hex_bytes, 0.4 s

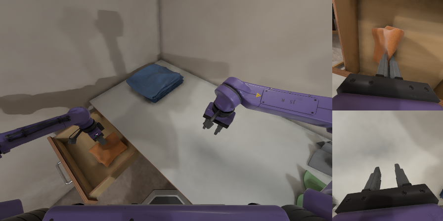R 194 466 272, -1 100 0, -83 0 56, 40. L -347 638 287, 14 98 -13, -73 19 65, 8. Base. Head 0 52. Camera 1428, 0 78 62, 100 0 0

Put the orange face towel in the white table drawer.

80080080080080080091F805A438EE96B7F3808F26800800800800800
